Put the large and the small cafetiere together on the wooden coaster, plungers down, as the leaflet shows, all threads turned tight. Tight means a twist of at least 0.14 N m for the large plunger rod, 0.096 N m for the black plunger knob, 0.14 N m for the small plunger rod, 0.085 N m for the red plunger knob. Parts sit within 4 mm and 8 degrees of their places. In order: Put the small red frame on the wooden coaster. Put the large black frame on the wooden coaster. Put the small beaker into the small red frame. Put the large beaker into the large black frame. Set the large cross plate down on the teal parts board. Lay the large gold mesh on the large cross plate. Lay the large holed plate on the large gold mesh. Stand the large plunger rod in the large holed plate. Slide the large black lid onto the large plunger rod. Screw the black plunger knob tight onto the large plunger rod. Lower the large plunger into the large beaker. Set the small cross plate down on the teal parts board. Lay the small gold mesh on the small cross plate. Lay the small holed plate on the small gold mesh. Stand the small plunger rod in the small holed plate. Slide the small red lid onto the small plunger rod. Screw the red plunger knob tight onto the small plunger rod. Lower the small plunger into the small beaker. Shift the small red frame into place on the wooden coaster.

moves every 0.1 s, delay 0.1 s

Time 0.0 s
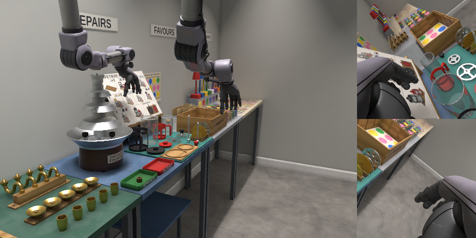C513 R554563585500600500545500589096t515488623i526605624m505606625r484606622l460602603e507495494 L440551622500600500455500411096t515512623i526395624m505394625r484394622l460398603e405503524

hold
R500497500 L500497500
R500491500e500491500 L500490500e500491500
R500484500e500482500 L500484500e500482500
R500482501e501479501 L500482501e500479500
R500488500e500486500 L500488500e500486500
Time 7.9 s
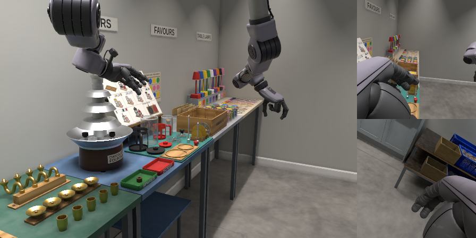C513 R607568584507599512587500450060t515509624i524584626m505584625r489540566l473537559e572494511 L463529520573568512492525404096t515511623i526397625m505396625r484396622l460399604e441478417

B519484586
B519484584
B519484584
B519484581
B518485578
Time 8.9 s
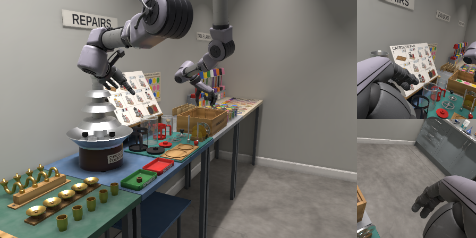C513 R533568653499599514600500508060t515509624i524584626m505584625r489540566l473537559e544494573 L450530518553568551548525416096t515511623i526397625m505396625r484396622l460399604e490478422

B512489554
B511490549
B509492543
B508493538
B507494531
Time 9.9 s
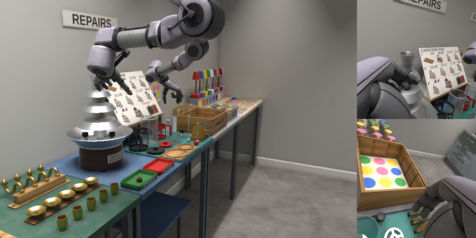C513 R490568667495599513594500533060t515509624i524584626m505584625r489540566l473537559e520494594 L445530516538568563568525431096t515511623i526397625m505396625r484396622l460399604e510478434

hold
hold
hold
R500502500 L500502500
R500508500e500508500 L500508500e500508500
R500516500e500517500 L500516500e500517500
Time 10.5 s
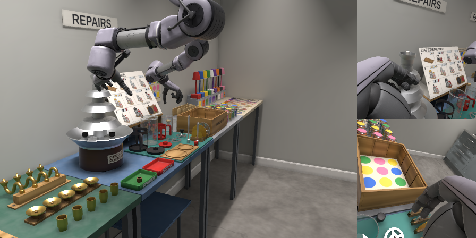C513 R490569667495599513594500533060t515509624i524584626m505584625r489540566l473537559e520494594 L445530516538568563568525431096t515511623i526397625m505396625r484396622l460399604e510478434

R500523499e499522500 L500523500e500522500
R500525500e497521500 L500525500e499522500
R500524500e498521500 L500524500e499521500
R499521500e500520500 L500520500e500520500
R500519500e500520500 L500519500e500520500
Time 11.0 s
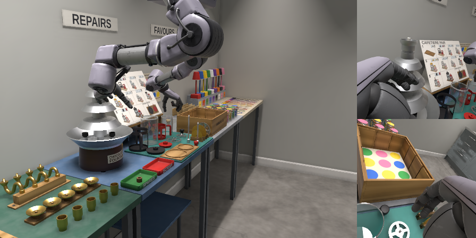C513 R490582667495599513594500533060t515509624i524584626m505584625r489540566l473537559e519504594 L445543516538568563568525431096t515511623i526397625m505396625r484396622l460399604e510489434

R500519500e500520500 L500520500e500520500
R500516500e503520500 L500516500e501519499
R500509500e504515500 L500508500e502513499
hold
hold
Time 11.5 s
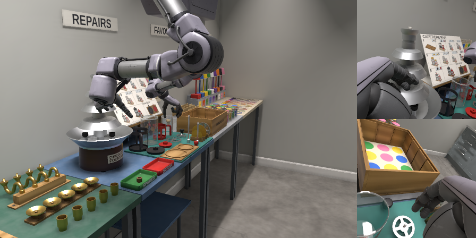C513 R490589667495599513594500533060t515509624i524584626m505584625r489540566l473537559e520515594 L445550516538568563568525431096t515511623i526397625m505396625r484396622l460399604e511499434

R500500500
hold
Rt500502500m500499500
R495509500
R489521501t500507500i500497500m500497500r500500499
R487527501t500502500i500498500m500498500
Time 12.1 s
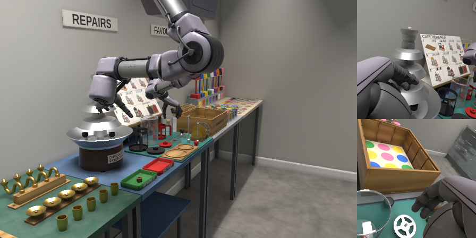C513 R488592667495599513594500533058t515510624i524584626m505583625r489540566l473537559e518515594 L445550516538568563568525431096t515511623i526397625m505396625r484396622l460399604e511499434

R492526501t500503500i500499500
R497526500t500499500i500499500
R500524500r500500501
R500517500
hold
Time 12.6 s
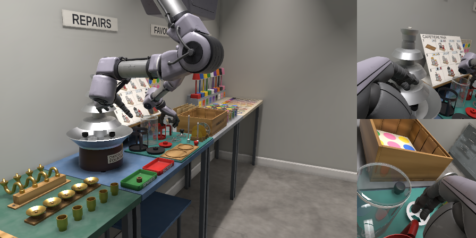C513 R485606667495599513594500533054t515513624i524582626m505582625r489540566l473537559e503513596 L445550516538568563568525431096t515511623i526397625m505396625r484396622l460399604e511499434

R500501499
Rt500501500m500499500
Rt500504500i500496500m500496500
Rt500505500i500495500m500495500
Rt500505500i500495500m500495500
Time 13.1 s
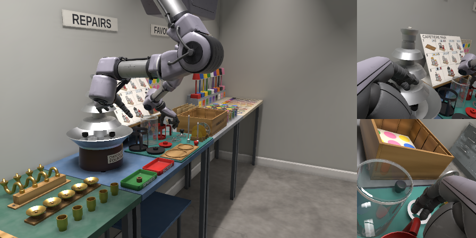C513 R485607667495599513594500533050t515514624i523580626m505580625r489540566l473537559e501513597 L445550516538568563568525431096t515511623i526397625m505396625r484396622l460399604e511499434

Rt500504500i500495500m500495500
Rt500504500i499495500m500495500
Ri499494500m500495500
Rt500503500i499494500m500495500
Rt500503500i499494500m500495500
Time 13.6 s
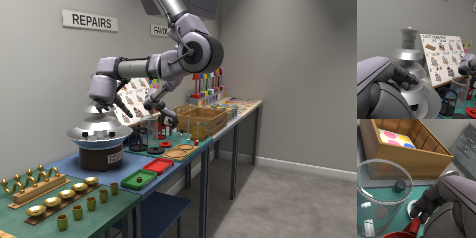C513 R485607667495599513594500533036t515520624i523572626m505572625r489540566l473537559e501513597 L445550516538568563568525431096t515511623i526397625m505396625r484396622l460399604e511499434

Rt500504500i499494500m500495500
Rt500499500i500499500m500495500
Rm500495500
Rm500495500
Rt500502500i500497499m500499500
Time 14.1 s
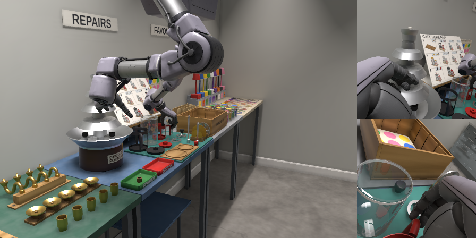C513 R485607667495599513594500533032t515519624i522569626m505564626r489540566l473537559e501513597 L445550516538568563568525431096t515511623i526397625m505396625r484396622l460399604e511499434

Rt501510499i499493499m500498499r500500498l500500499
Rt501514498i499492498m500496498r500500497l500500497
Rt501515497i499492498m500494497
Ri499491498r500500497
Rt501515497i499490498m500493498r500500497l500500498
Ri499489497l500500498
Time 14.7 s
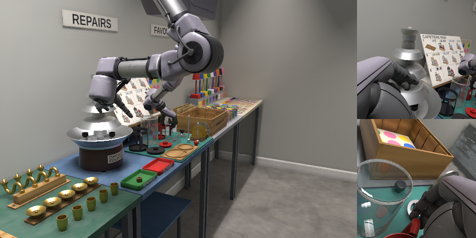C513 R485607667495599513594500533028t515522624i522568626m505562624r489540563l473537556e501513597 L445550516538568563568525431096t515511623i526397625m505396625r484396622l460399604e511499434

Rt501515497r500500497l500500498
Rt502516497i499488497l500501498
R504493499500498500500t502517496m500496498r500501497l500501498
R509484497500494500500r500501497l500501498
R519477491500486499500t502518496i499488497l500501498
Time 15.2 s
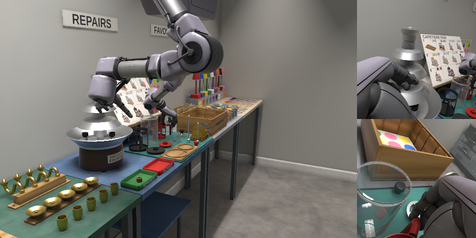C513 R486604667495599513593500536026t515522624i522567626m505560624r488541558l473538553e504513596 L445550516538568563568525431096t515511623i526397625m505396625r484396622l460399604e511499434

R527475485500476499500t502520495i499486496m500495498r500501498
R526479482500470500500l500501499
R516486483501467500500r500501499l500501499
R506493486501468500500r500501499
R502497487501472500500i499485496
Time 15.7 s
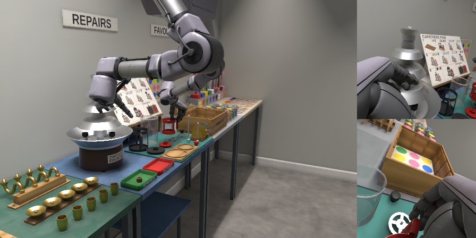C513 R496594658490599510565499576026t514523624i522568626m505560624r488542556l472540551e538515584 L445550516538568563568525431096t515511623i526397625m505396625r484396622l460399604e511499434

R500499488501473501500
R498501489501472501500
R498502488501470500500
R497502487501469500500
R497502487501469501500
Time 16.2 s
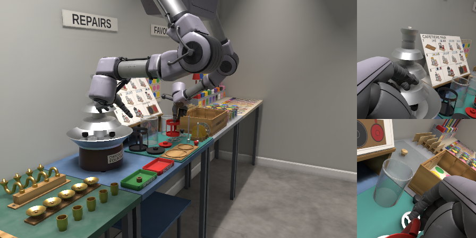C513 R496594651487599506517497598026t514523624i522568626m505560624r488543555l472540551e553510578 L445550516538568563568525431096t515511623i526397625m505396625r484396622l460399604e511499434

R497502487501470501500
R498503487501471501500
R498503487501474501500t503520495i499485495m500497499
R500502487501476500500
R501502487501479500500
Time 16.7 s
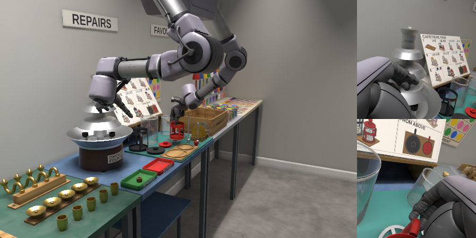C513 R494595644485599500464494593025t514523624i522567626m505560624r488543555l472540551e562505578 L445550516538568563568525431096t515511623i526397625m505396625r484396622l460399604e511499434

R502503487501480501500
R502503486500480501500
R502503485500481500500
R503503483500481501500
R506504480501481501500
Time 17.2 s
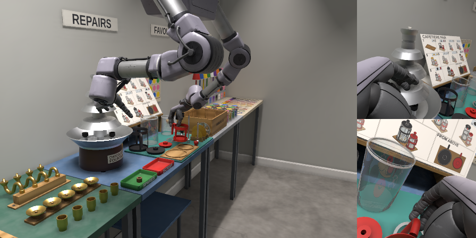C513 R495597636485599496432493573026t514523624i522567626m505560624r488543555l472540551e566502578 L445550516538568563568525431096t515511623i526397625m505396625r484396622l460399604e511499434

R508504478501481501500
R507504477501480501500
R507504477501480500500
R505502481500484500500
R503501489499491500500
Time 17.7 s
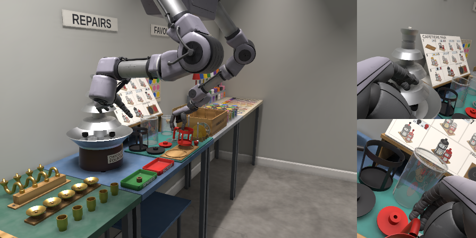C513 R498599624485599493411490545026t515523624i522567626m505560624r488543555l472540551e571497580 L445550516538568563568525431096t515511623i526397625m505396625r484396622l460399604e511499434

hold
R500500500
Rt504520495m500498500
R499501500500499500500
R498504501502498500500
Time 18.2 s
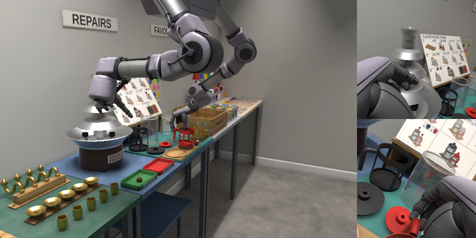C513 R498599622485599492409490541026t515523624i522568626m505560625r488543555l472540551e572496582 L445550516538568563568525431096t515511623i526397625m505396625r484396622l460399604e511499434

R498507501502497500500
R498507500t502515496i499487496m500501500
R501506501t501514497
R503504499
R503502499500500499500
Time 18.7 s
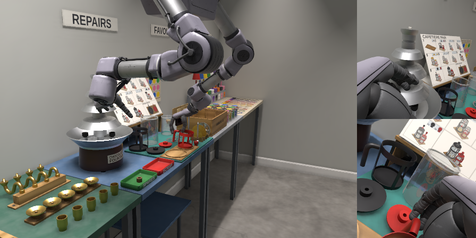C513 R498602623485599493408489538026t516523624i522568626m505561625r488543555l472540551e570498583 L445550516538568563568525431096t515511623i526397625m505396625r484396622l460399604e511499434

R500504500499500496500
R496506502498500494500
R494506502497500494500
R496505502497500495500
hold
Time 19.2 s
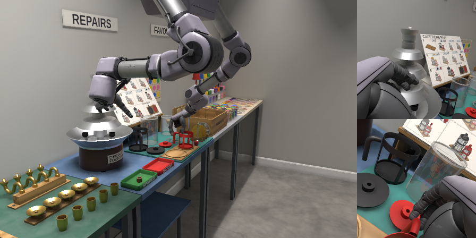C513 R497605623493599489408498538026t515523624i522568626m505561625r488543555l472540551e567500582 L445550516538568563568525431096t515511623i526397625m505396625r484396622l460399604e511499434

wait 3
Rt501508498i499492498
Rt500501500i500499500
Rt500499500i500501500
Rm500501500
Rt500499500i500501500m500502500
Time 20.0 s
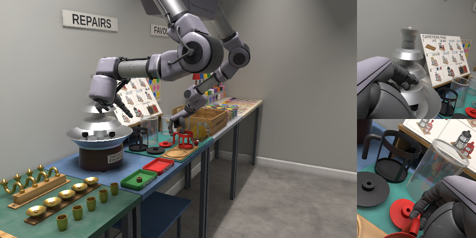C513 R497605623494599489408499538029t515521624i522570626m505561625r488543555l472540551e566501582 L445550516538568563568525431096t515511623i526397625m505396625r484396622l460399604e511499434

hold
Rt500496500i500504500m500506500
Rt500493500i501507499m500514500r500498504l500499504
Rt500491500i501510499m500519500r500497506
Rt500492500m500514501r500498508l500499505
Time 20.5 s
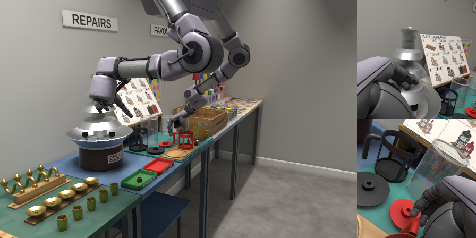C513 R497605623494599489408499538041t515517624i523575625m505571625r488542557l472539552e566501582 L445550516538568563568525431096t515511623i526397625m505396625r484396622l460399604e511499434

Rt500496500l500499505
Rt500499500r500500505
Rt500501500l500499503
hold
R500497500
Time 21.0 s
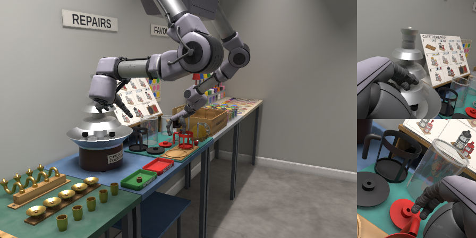C513 R497605623494599489408499538054t515512624i524581625m505581625r489540566l473538559e566501582 L445550516538568563568525431096t515511623i526397625m505396625r484396622l460399604e511499434

R500488500
R500480500
R500477500
R495478498501496498500
R482479493501484494500
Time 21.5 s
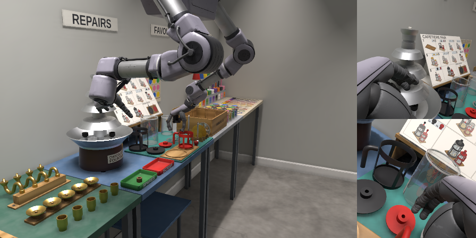C513 R497597623495599489407500538054t515512624i524581625m505581625r489540566l473538559e571497583 L445550516538568563568525431096t515511623i526397625m505396625r484396622l460399604e511499434

R471478489502474491500
R468477488503470492500
R471476486503469493500
R472476486503468494500
R472478486503468495500
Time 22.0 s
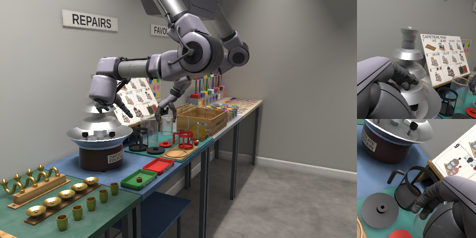C513 R483584617513599497401513490054t515512624i524581625m505581625r489540566l473538559e566500587 L445550516538568563568525431096t515511623i526397625m505396625r484396622l460399604e511499434

R472481485502469498500
R471483485502469500500
R470487485502469502500
R469491485501468503500
R471496485500468504500
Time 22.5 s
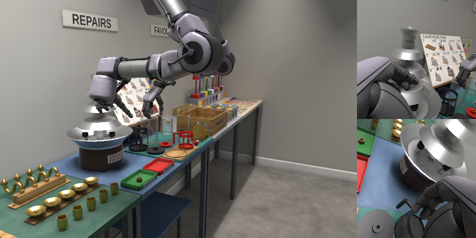C513 R468575610512599511424516437054t515512624i524581625m505581625r489540566l473538559e550510584 L445550516538568563568525431096t515511623i526397625m505396625r484396622l460399604e511499434

R474501486499470505500
R477505487498470506500
R480509488498469507500
R485513490498469507500
R491516491498470507500
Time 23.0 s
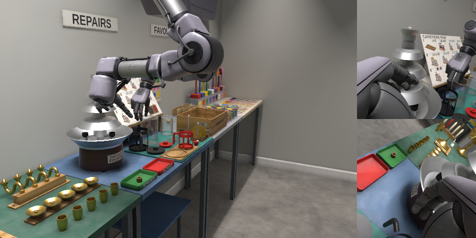C513 R454578604494599511470509405054t515512624i524581625m505581625r489540566l473538559e529518579 L445550516538568563568525431096t515511623i526397625m505396625r484396622l460399604e511499434

R496518492497469507500
R501519493496470507500
R504520493494470507500
R505517494494475506500
R503509496497487503500
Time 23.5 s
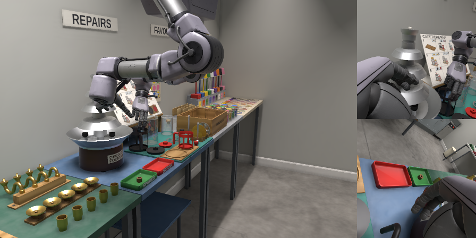C513 R453588599478598495525501403054t515512624i524581625m505581625r489540566l473538559e516519578 L445550516538568563568525431096t515511623i526397625m505396625r484396622l460399604e511499434

hold
hold
R500500501500500500500
hold
hold
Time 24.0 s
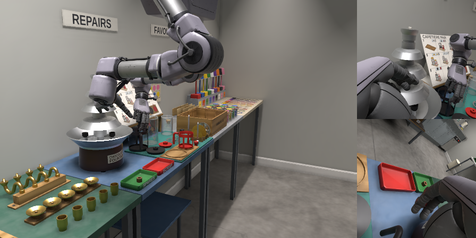C513 R453589598477597492532500405054t515512624i524581625m505581625r489540566l473538559e514519579 L445550516538568563568525431096t515511623i526397625m505396625r484396622l460399604e511499434

R500507500
R500514500
R499517500
R499517500
R499517500
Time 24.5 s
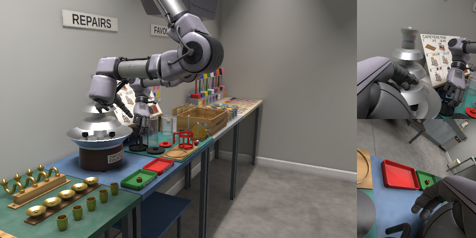C513 R453595598477597492532499405054t515512624i524581625m505581625r489540566l473538559e512519579 L445550516538568563568525431096t515511623i526397625m505396625r484396622l460399604e511499434

R500515500
R501510500
hold
hold
Rt500502500i500498500m500498500
Rt500505500i500495500m500495500
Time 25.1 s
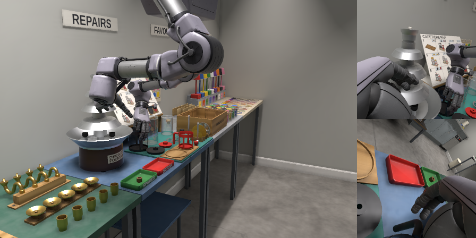C513 R453600598477597492532500405054t515512624i524581625m505581625r489540566l473538559e509518579 L445550516538568563568525431096t515511623i526397625m505396625r484396622l460399604e511499434

Rm500495500
Rt500505500i500495500m500495500
R500500500500501500500t500504500i500496500m500495500
Rt500504500i500496500m500495500
Rt500504500i500496500m500495500
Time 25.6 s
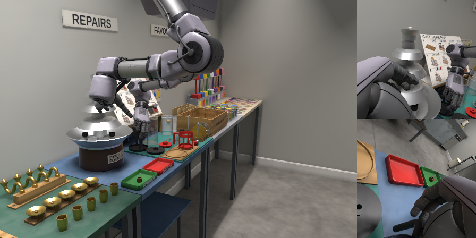C513 R453600598477597492531500405040t515518624i523574625m505574625r489540566l473538559e509518579 L445550516538568563568525431096t515511623i526397625m505396625r484396622l460399604e511499434

Rt500504500i500496500m500495500
Rt500504500i500496500m500495500
Rt500504500i500496500m500495500
Rt500500499i500501500m500495500
Rt500501500i500501500m500499500
Rt501509498i500497499m500497498r500500499
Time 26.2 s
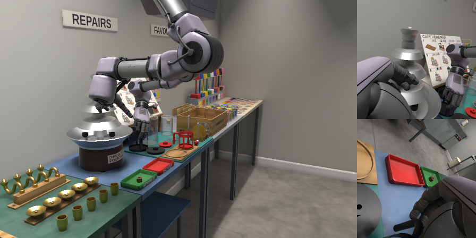C513 R453600598477597492531500405031t515522625i523570625m505566626r489540566l473538559e509518579 L445550516538568563568525431096t515511623i526397625m505396625r484396622l460399604e511499434

Rt501515497i499493499m500494497r500500497l500500497
Rm500495498
Rt501513497i499492498m500495498r500500497
Rt501513497i499491498r500500497l500500498
Rt501514497m500495498l500500498
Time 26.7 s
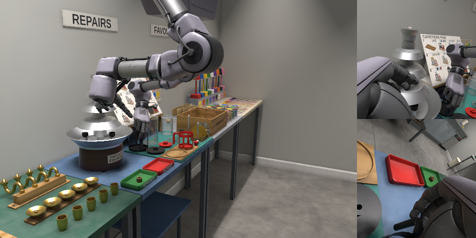C513 R453600598477597492531500405028t515525624i523571625m505564625r489540563l473538556e509518579 L445550516538568563568525431096t515511623i526397625m505396625r484396622l460399604e511499434

Ri499491498r500500497l500500498
R500498500t501515496m500495498r500501497l500501498
R501489497500504500500i499490498l500501498
R504478492500509500500t502516496r500501498l500501498
R509469483500519500500i499489498m500495499r500501498l500501498
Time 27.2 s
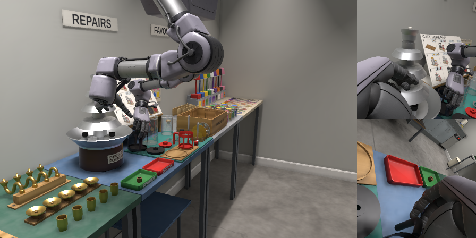C513 R453598598477597493529500404027t514525624i523571625m505563624r488541558l473538553e511519579 L445550516538568563568525431096t515511623i526397625m505396625r484396622l460399604e511499434

R512465478500529500500t502517495i499488497
R513469480499536500500t502518495i499487497m500495498r500501499l500501499
R511478487499538501500t502519495i499486497m500494498r500501499l500501499
R508486495499534502500
R506493499499529502500
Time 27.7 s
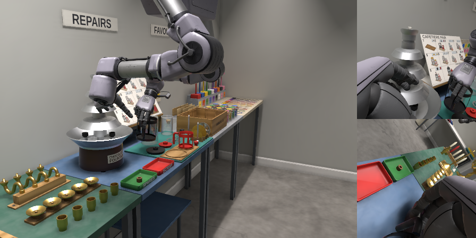C513 R459583589477597506475500403025t515526624i523571625m505562624r488542556l472540551e538516569 L445550516538568563568525431096t515511623i526397625m505396625r484396622l460399604e510499434

R505497502499528501500
R505499503499529501500
R506500504499529501500t503518495i499485496m500497499
R505501505499530501500
R506502505500529501500
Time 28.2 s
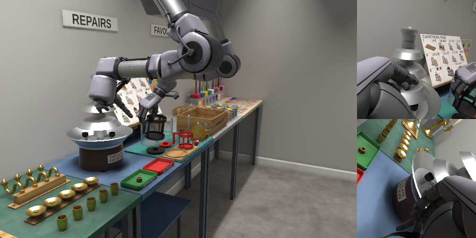C513 R462581590481597515428497431024t514526624i523571626m505561624r488543556l472540551e552511561 L445550516538568563568525431096t515511623i526397625m505396625r484396622l460399604e511499434

R507503505500528501500
R508503505500527501500
R509505506501527501500
R516510508501534501500
R523513510500539502500
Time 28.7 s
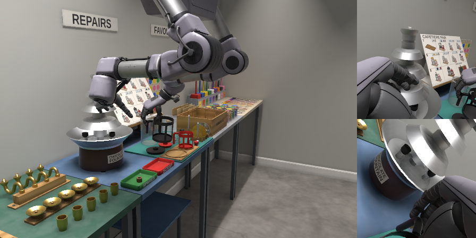C513 R466582594489597522403494477025t515526624i523571626m505561624r488543556l472540551e555507547 L445550516538568563568525431096t515511623i526397625m505396625r484396622l460399604e511499434

R523513508501532502500
R520512505502523501500
R518511505501518500500
R517510505501516501500
R515509505501515501500
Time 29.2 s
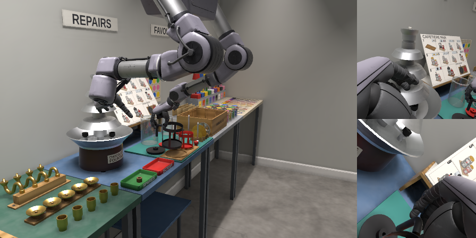C513 R478588598499597525405492529025t515526624i523571626m505561624r488543556l472540551e556503537 L445550516538568563568525431096t515511623i526397625m505396625r484396622l460399604e511499434

R512508502500513501500m500498500
R509506502500510501500
R505503501
hold
hold
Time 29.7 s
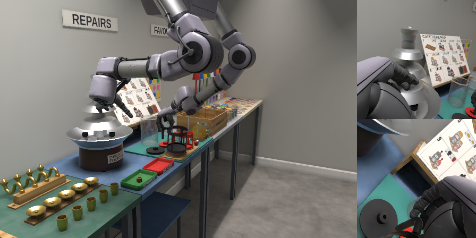C513 R484592599503597525413490547025t515526624i523571626m505561625r488543556l472540551e560503542 L445550516538568563568525431096t515511623i526397625m505396625r484396622l460399604e511499434

hold
R500501501498501502500
R501503502496502503500
R502504502495502504500
R502504501495502504500
